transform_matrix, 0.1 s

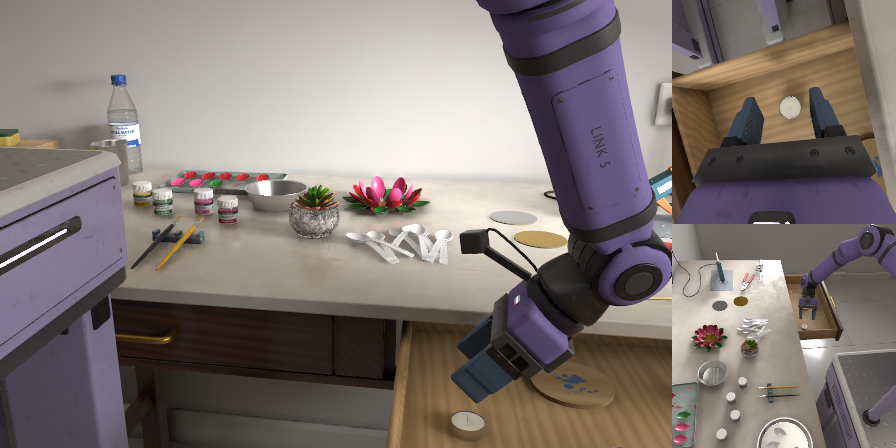R 739 258 85, -66 7 -74, 11 99 0, 58. Camera 688 -347 435, -15 94 -31, 99 16 0
matrix: -0.740 0.112 -0.663 0.739 0.084 0.994 0.075 0.258 0.668 0.000 -0.745 0.085; gripper: 0.058

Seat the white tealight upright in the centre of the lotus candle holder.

matrix: -0.743 0.113 -0.659 0.739 0.086 0.994 0.074 0.259 0.664 -0.001 -0.748 0.070
